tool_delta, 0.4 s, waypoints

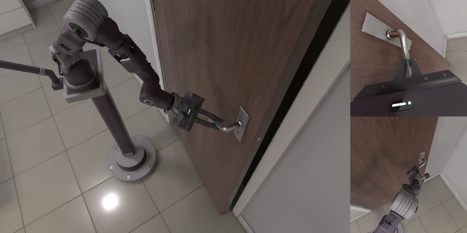R 95 673 427, 79 62 -2, -45 55 -70, 16. Camera 1635, -5 82 56, 100 7 0

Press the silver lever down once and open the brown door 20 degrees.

R480540407496480540484
